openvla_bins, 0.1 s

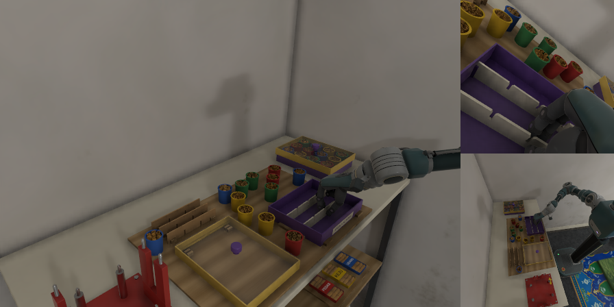R 269 157 918, -10 87 49, -67 -42 60, 0, tips 15 39 124, 24 53 125, 6 54 126, -10 42 57, -22 41 52. Base. Camera 1412, 2 -90 -43

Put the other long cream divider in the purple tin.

128 128 128 128 128 128 6 128 128 128 128 128 128 128 128 128 128 128 128 128 128 128 128 128 128
